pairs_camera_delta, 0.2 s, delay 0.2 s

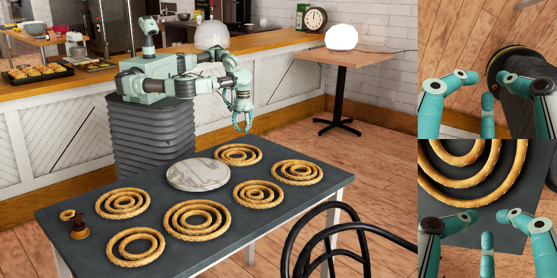R 166 -48 1792, 5 95 30, -23 -28 93, 28, tips 0 -22 147, 19 11 147, -19 11 147. L 133 -210 2241, 4 95 31, 13 30 -94, 27, tips 0 22 147, 19 -11 146, -19 -11 146. Base. Camera 759, -3 -92 -40

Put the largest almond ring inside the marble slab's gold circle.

R: position x=+0 y=+1 z=-1 rotation rx=+0.1 ry=+0.0 rz=+0.0 grip=-1 thumb thumb_x=+0 thumb_y=+0 thumb_z=+0 index index_x=+0 index_y=+0 index_z=+0 middle middle_x=+0 middle_y=+0 middle_z=+0 | L: position x=+0 y=+0 z=+0 grip=+1 index index_x=+0 index_y=+0 index_z=+0 middle middle_x=+0 middle_y=+0 middle_z=+0 | base forward=+29 left=-41 turn_left=-3.7
